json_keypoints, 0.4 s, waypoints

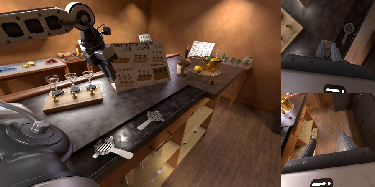R 529 -232 247, 84 12 -53, 14 -99 0, 76. L 318 481 202, 36 9 -93, 22 -97 0, 20. Base. Head 48 30. Camera 100 67 383, 58 64 -50, 74 -67 0
{"right": {"points": [428.6, -246.1, 310.5, 522.9, -184.5, 247.0, 536.0, -280.0, 247.0]}, "left": {"points": [274.0, 471.2, 313.4, 322.0, 461.7, 202.0, 313.0, 501.1, 202.1]}, "base": [0.0, 0.0, 0.000], "head": [0.837, 0.523]}

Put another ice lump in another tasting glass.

{"right": {"points": [429.1, -246.1, 310.3, 523.4, -184.5, 246.7, 536.5, -280.0, 246.7]}, "left": {"points": [270.7, 493.5, 312.3, 318.9, 489.2, 200.9, 307.8, 524.9, 200.9]}, "head": [0.834, 0.523]}
